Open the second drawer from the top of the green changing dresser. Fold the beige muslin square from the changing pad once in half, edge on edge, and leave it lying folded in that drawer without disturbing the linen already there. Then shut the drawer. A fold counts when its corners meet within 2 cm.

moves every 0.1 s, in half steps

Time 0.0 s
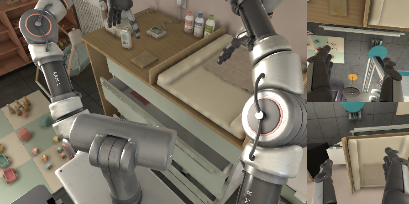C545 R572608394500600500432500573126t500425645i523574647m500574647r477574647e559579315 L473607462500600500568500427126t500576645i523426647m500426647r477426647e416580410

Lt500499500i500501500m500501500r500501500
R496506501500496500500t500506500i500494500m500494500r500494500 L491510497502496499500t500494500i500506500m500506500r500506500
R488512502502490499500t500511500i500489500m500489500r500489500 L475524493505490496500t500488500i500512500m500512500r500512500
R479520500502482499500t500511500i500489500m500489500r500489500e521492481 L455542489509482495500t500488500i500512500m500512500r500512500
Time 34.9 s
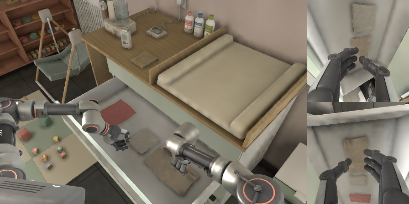C545 R532726378504600504426506433030t500475645i523523647m500523647r477523646e564641302 L460727409549585518569449551002t500511645i523493647m500492647r477489646e355657396

R500460500e499470496 L409462461514504474500t500495500m500505500r500504500
R500476500 L405470460514504474500t500495500r500504500
R500490500 L405480460514504472500r500505501
L404494458518502471500r500505500e403462381
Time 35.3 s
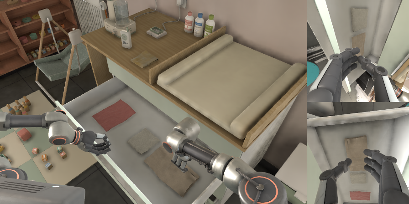C545 R532722378504600503426505433030t500475645i523523647m500523647r477523646e564637301 L440721400566570526557430543000t500508646i523496647m500493648r477493647e328649374

L404508458520502471500t500496498i500502499m500504498r500501499e424456388
L414524467518502473500i500501499e461444429
R500500502 L424538477521500477500e488448476
L436558481521500477500t500495498i500501499e503490506
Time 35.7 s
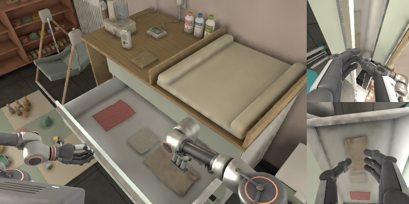C545 R532722378504600503426505433030t500475645i523523647m500523647r477523646e564637301 L422726394578552535543415530000t500507645i523497646m500493647r477494646e318639358

L443578495521500477500i500501500r500501500e512532528
L456592501521500479500r500501500
L471600511519500481500
L496590527516498485500t500496498
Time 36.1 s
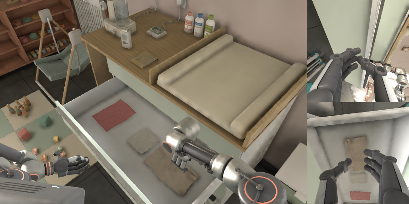C545 R532721378504600503426505433030t500475645i523523647m500523647r477523646e564637301 L413746395585533541529406517000t500506645i523498646m500492647r477495646e325650370

L523568541511496490500t500497498
L539540545507496495500
L545516542504494497500
L545502540
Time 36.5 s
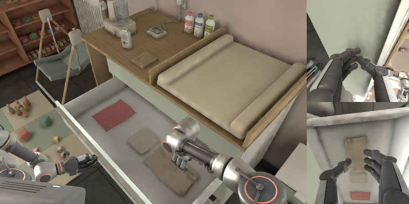C545 R532722378504600503426505433030t500475645i523523647m500523647r477523646e564637301 L421754404585528545524404513000t500507645i523498646m500493647r477495646e336662381

L542498538500496500500
L551496545502494498500m500504499e518520511
L563498555502494498500e527524518
L571500564502494498500
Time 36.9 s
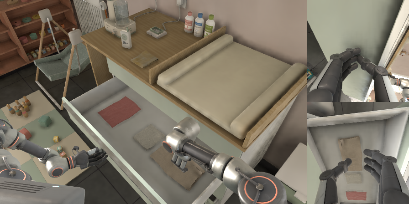C545 R532722378504600503426505433030t500475645i523523647m500523647r477523646e564637301 L432754414584526548523404513000t500507645i523498646m500492648r477495646e340666384

L577498569502494498500
L582498572502492498500
L582498572502492500500
L580498571500492500500
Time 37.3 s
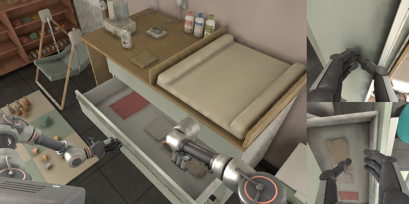C545 R532722378504600503426505433030t500475645i523523647m500523647r477523646e564637302 L450754430581525553521403513000t500507645i523497646m500493648r477495646e351673390

L580498571500492498500t500497499e563524529
L580500571502494498500
L580500571502494500500
L580500571502492500500t500493497i500502499m500506498r500502500
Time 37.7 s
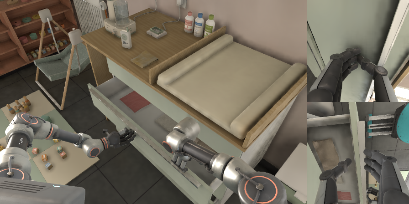C545 R532722378504600503426505433030t500475645i523523647m500523647r477523646e564637302 L467753445579523557519403513000t500506645i523498646m500492648r477495646e365678396

L580500571502492498500t500489495i500504498m500508497r500504499
L577502569502492498500e579520516
L575502567502492500500r500502499
L570500562500492500500t500493497i500501500
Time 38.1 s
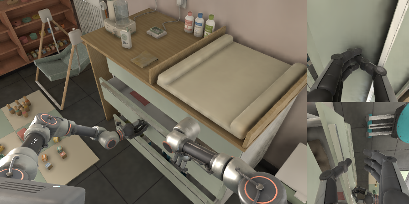C545 R532722378504600503426505433030t500475645i523523647m500523647r477523646e564637302 L484754460576521562516402512000t500504644i523501644m500491648r477498645e383684399

L559500554500494498500i500499500r500499500
L545500540500496500500
L533500527500496500500
L526500522500496500500t500496498i500498501m500507497r500498501
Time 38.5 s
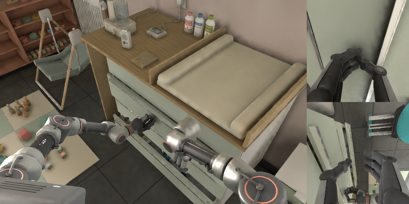C545 R532722378504600503426505433030t500475645i523523647m500523647r477523646e564637301 L493753469574520564515402513000t500504644i523500644m500491648r477497645e395687400

L521502521t500500499i500497501m500505498r500497501
L521500521500498500500
L519500519t500499499i500498501
L514500512500498500500
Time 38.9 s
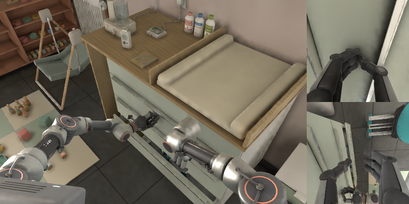C545 R532722378504600503426505433030t500475645i523523647m500523647r477523646e564637301 L498753473573520565515402513000t500506644i523498646m500492648r477495646e403688399

hold
Lt500496498i500501500m500505498r500501500
Lt500497499i500501500r500501500
hold
L495498495t500500499i500498500m500502498r500498500
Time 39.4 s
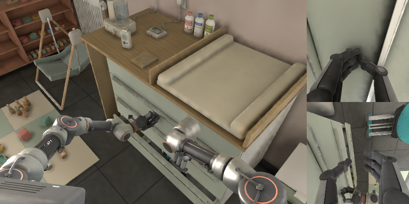C545 R532722378504600503426505433030t500475645i523523647m500523647r477523646e564637301 L498753473573520565515402513000t500506644i523498646m500492648r477495646e403688399

L483496484t500510500i500488501m500493499r500490501
L472494476t500520501i500481501m500489499r500483501
L465490469t500521501m500484500r500483501
L462488465i500485500m500486500r500487500e446486502
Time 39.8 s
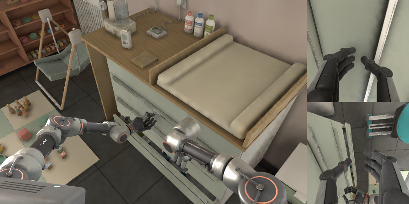C545 R532722378504600503426505433030t500475645i523523647m500523647r477523646e564637301 L493752468573520566515402513019t500520645i523483647m500483647r477482647e394687399

L463488467e450484502
L469490472
L477496479t500501500
L486496488m500500499
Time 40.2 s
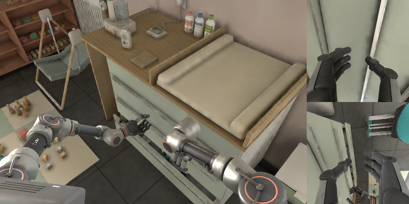C545 R532722378504600503426505433030t500475645i523523647m500523647r477523646e564637301 L486750462573520566515402513036t500528645i523475646m500474647r477475647e385685399

Lm500501500
hold
hold
hold
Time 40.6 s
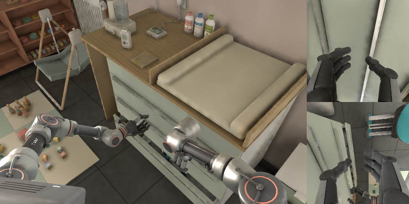C545 R532722378504600503426505433030t500475645i523523647m500523647r477523646e564637301 L485750462573520565515402513036t500528645i523474646m500475647r477475647e384685399

hold
hold
hold
hold
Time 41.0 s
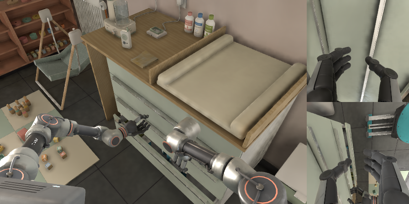C545 R532722378504600503426505433030t500475645i523523647m500523647r477523646e564637301 L485750462573520565515402513035t500528645i523474646m500475647r477475647e384685399

done
